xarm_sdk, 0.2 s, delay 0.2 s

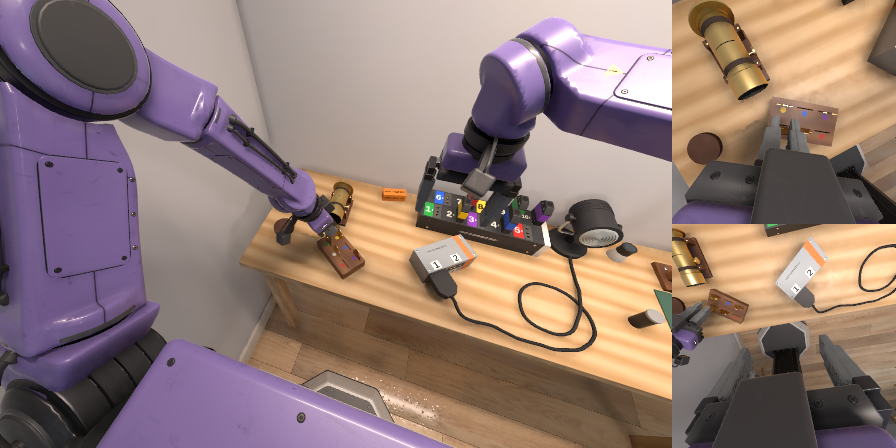R 444 -75 324, 0 0 -100, 0 -100 0, 94. L 495 165 98, 33 -24 -91, -60 -80 0, 14. Camera 120 23 651, 57 19 -80, 31 -95 0
right.set_servo_cartesian([443.8, -74.5, 324.5, -180.0, 0.0, 0.1])
right.set_gripper_position(850)
left.set_servo_cartesian([494.6, 165.4, 97.8, -179.9, -24.0, -36.9])
left.set_gripper_position(125)

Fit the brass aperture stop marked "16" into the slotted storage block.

right.set_servo_cartesian([443.9, -74.4, 324.5, -180.0, 0.0, 0.1])
left.set_servo_cartesian([496.8, 163.9, 90.8, -179.9, -24.1, -36.9])
left.set_gripper_position(1)
